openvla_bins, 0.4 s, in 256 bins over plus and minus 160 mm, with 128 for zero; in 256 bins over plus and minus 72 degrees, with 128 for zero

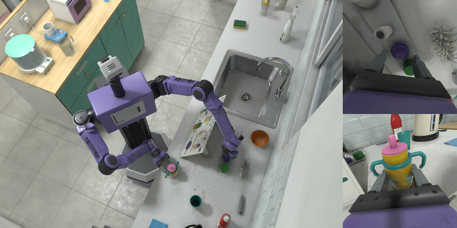R 2 346 1730, 69 70 -17, -72 64 -28, 60. L 348 250 1723, 6 45 89, 49 76 -42, 71. Base. Camera 1735, -6 -45 -89

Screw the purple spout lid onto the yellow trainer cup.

128 128 128 128 128 128 136 130 138 147 128 128 128 192 128 128 128
